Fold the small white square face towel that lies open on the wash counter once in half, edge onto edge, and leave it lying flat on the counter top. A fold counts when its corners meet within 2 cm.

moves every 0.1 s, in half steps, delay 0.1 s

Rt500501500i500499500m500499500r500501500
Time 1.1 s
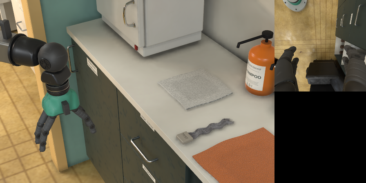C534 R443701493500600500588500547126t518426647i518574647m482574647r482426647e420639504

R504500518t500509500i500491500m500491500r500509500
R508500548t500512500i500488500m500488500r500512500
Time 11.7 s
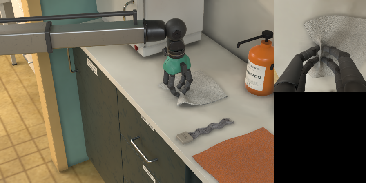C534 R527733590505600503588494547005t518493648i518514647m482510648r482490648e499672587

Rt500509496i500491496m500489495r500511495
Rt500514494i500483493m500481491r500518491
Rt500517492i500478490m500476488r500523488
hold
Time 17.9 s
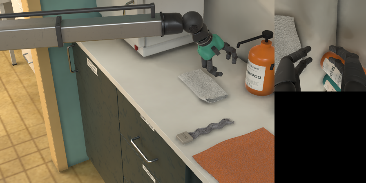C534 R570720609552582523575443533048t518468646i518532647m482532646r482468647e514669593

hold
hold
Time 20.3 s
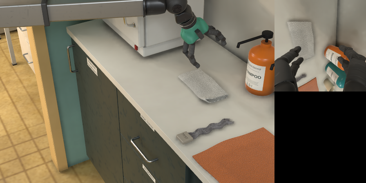C534 R551701600546586521578449535113t518435647i518564648m482564647r482436648e499648587

R448508476496500507500t500493499
R469506486t500497500m500502500r500498500
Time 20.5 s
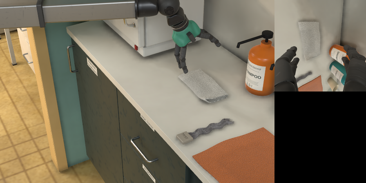C534 R544702597544588520580452536126t518428647i518573646m482574646r482427646e493648584

R484502493t500499500
hold
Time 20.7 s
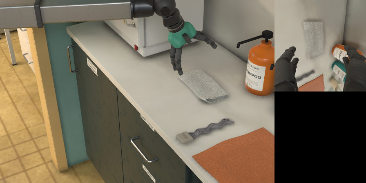C534 R541702595543588519580453536126t518425646i518574646m482575646r482426646e490648583

hold
hold
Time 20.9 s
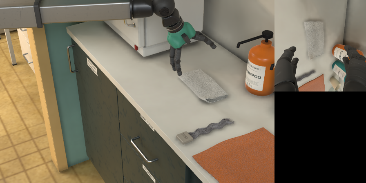C534 R541702595543588519580453536126t518426647i518574646m482574646r482426646e489648582

hold
hold
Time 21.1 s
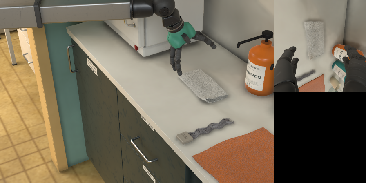C534 R541702595543588519580453536126t518426647i518574646m482574646r482426646e489648583

hold
hold
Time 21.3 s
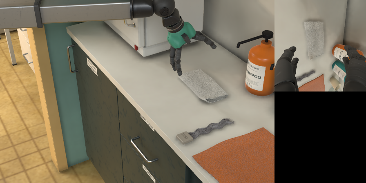C534 R541702595543588519580453536126t518426647i518574646m482574646r482426647e489648583

hold
hold
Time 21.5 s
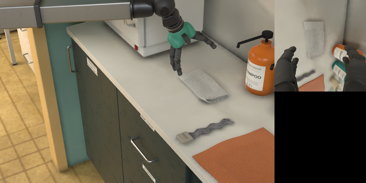C534 R541702595543588519580453536126t518426647i518574646m482574646r482426647e489648583

done
